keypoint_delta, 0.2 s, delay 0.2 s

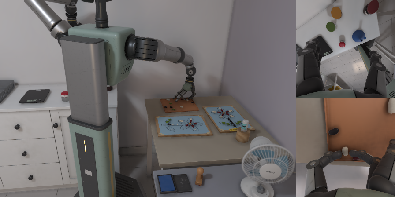R 310 828 1674, -4 100 -2, -95 -4 -32, 16, tips 0 -18 129, 23 103 129, 0 16 131, -23 102 129. L -509 412 1702, 0 100 0, 91 0 -42, 126, tips 0 76 145, 23 -74 147, 0 -74 147, -23 -74 147. Base. Camera 839, 1 44 90, 100 -1 0

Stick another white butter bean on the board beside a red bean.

R499509501497499498505500501t500500500i500500500m500500500r500500500 L499500499501501501501501501
